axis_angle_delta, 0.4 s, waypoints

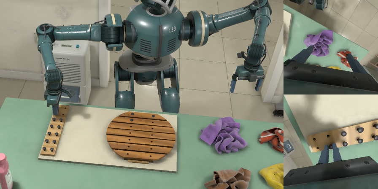R 285 -510 829, 0 -1 -100, 97 -25 0, 14. L 437 338 1018, 0 0 -100, 0 100 0, 110. Base. Camera 1766 -457 2218, -73 18 -66, 18 98 6

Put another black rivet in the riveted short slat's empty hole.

right position: 0.6 2.0 4.6; gripper: 0.7
left position: 0.0 0.0 0.0
base: 0.0 0.0 0.0
